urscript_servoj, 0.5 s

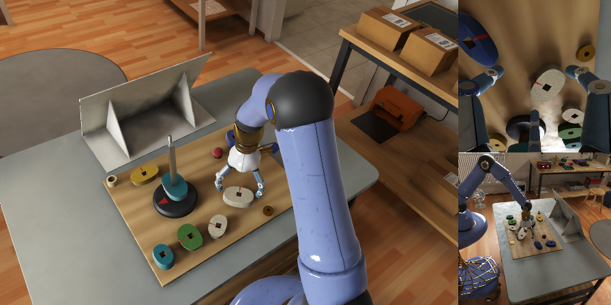R joints 26 34 -12 109 11 38 -162, 418 -258 57, 0 0 -100, -46 89 0, 113, tips 0 -64 147, 56 32 147, -56 33 147. Torso joints 503. Base. Camera 115 278 861, 37 -56 -74, -79 -61 6
servoj([0.4513, 0.5952, -0.2173, 1.9044, 0.1990, 0.6650, -2.8347])
rq_move(53)
set_thumb([0.000, -0.064, 0.147])
set_index([0.056, 0.032, 0.147])
set_middle([-0.056, 0.033, 0.147])
set_torso([0.503])
set_base([0.000, 0.000, 0.0000])

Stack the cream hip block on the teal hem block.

servoj([0.5650, 0.6514, -0.0741, 1.9065, 0.0829, 0.5887, -2.7368])
rq_move(65)
set_thumb([0.000, -0.058, 0.147])
set_index([0.051, 0.029, 0.147])
set_middle([-0.051, 0.030, 0.147])
set_base([0.000, 0.000, 0.0001])
